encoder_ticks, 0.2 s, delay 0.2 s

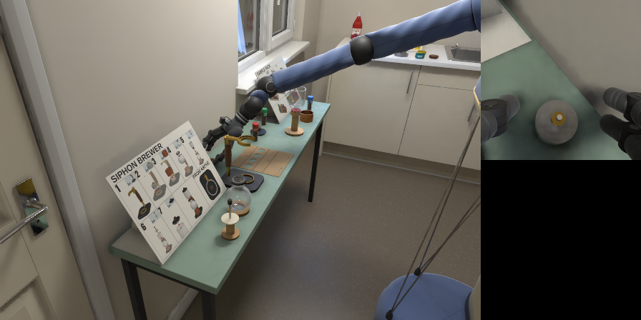R joints 64 14 -86 58 -30 -14 154, 1059 106 65, 52 44 -73, 75 -65 14, 85, tips 0 -54 177, 15 53 178, -15 53 178. Torso joints 820. Base. Camera 423 1225 775, 36 -79 -50, -91 -41 0
2780,2208,1074,2707,1711,1885,3805,85,0,-54,177,15,53,178,-15,53,178,820,0,0,2048

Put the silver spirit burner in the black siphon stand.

2761,2200,1095,2688,1717,1883,3775,73,0,-46,177,15,45,178,-15,45,178,820,0,0,2048
